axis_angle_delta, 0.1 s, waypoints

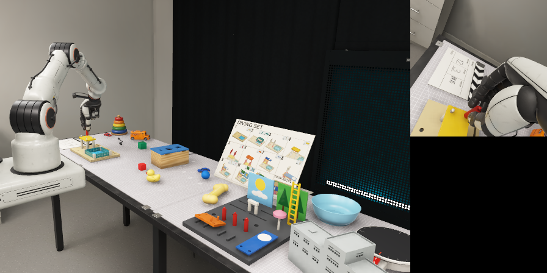R 521 627 137, -3 1 -100, 18 98 1, 4, tips 21 54 176, 33 80 177, 8 79 178, -15 59 82, -31 59 75. Base. Camera -280 -1204 587, 67 70 -25, 73 -68 3

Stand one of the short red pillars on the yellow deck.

position: -0.1 -0.1 -0.5; rotation: -0.24 -0.97 0.00 2.0; gripper: 0.0; thumb: 0.0 0.3 -0.1; index: -0.1 -0.3 -0.1; middle: 0.1 -0.2 -0.1; ring: 0.0 0.0 0.0; little: 0.1 -0.1 0.1
base: 0.0 0.0 0.0
